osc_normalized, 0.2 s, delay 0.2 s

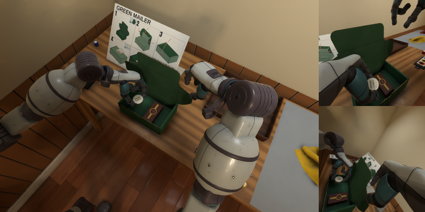R 647 -107 291, 11 28 -95, 57 77 29, 16, tips 22 33 153, 23 83 155, 8 54 93. L 583 91 125, -11 -40 -91, -97 25 1, 26, tips 22 -25 153, 22 -87 154, 9 -55 79. Camera 264 -209 832, 42 25 -87, 55 -83 3

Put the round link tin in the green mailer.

[0.017, -0.023, 0.045, 0.050, 0.048, -0.083, 0.73, 0.000, 0.000, 0.000, 0.000, 0.000, 0.000, 0.000, 0.000, 0.000, 0.037, 0.009, -0.087, 0.000, 0.000, 0.000, 0.82, 0.000, 0.000, 0.000, 0.000, 0.000, 0.000, 0.000, 0.000, 0.000]
